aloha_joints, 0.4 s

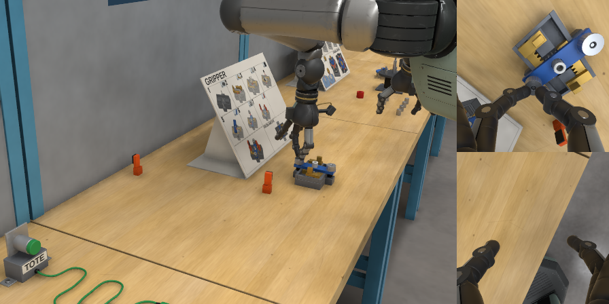R joints 108 41 -123 124 -72 -22 -73, 502 -248 144, 35 -18 -92, -44 -90 0, 89, tips 0 -54 146, 23 103 129, 0 53 147, -23 102 129. L joints 89 29 -108 106 -74 -6 157, 474 128 73, 1 2 -100, -99 15 0, 5, tips 0 12 145, 23 -101 130, 0 -10 146, -23 -101 130. Torso joints 830. Base. Camera -632 969 619, 81 -45 -37, -47 -88 4
[1.557, 0.506, -1.880, 1.844, -1.286, -0.112, 2.746, 0.04, 0.000, 0.012, 0.145, 0.023, -0.101, 0.130, 0.000, -0.010, 0.146, -0.023, -0.101, 0.130, 1.883, 0.712, -2.143, 2.171, -1.259, -0.389, -1.269, 0.71, 0.000, -0.054, 0.146, 0.023, 0.103, 0.129, 0.000, 0.053, 0.147, -0.023, 0.102, 0.129, 0.830, 0.000, 0.000, 0.000]

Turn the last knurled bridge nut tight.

[1.602, 0.482, -1.972, 1.836, -1.207, -0.087, 2.004, 0.04, 0.000, 0.012, 0.145, 0.023, -0.103, 0.129, 0.000, -0.011, 0.147, -0.023, -0.103, 0.129, 1.879, 0.710, -2.144, 2.164, -1.255, -0.391, -1.273, 0.71, 0.000, -0.054, 0.145, 0.023, 0.102, 0.129, 0.000, 0.053, 0.147, -0.023, 0.103, 0.129, 0.831, 0.000, 0.000, 0.000]
